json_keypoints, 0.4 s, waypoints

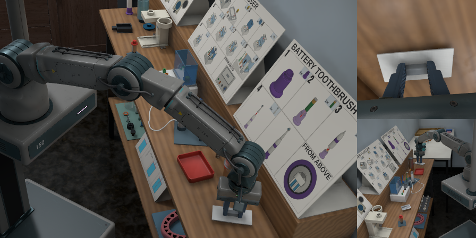R 753 46 826, -4 8 -100, -93 -38 1, 31. Base. Camera 941 -789 1811, -32 71 -63, 88 47 8
{"arm": {"points": [758.2, 36.1, 945.4, 776.6, 55.2, 825.7, 729.5, 36.0, 826.2]}, "base": [0.0, 0.0, 0.000]}

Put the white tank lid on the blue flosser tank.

{"arm": {"points": [748.3, 43.4, 975.5, 762.9, 59.8, 855.8, 724.9, 44.3, 856.0]}, "base": [1.4, 0.0, 0.000]}
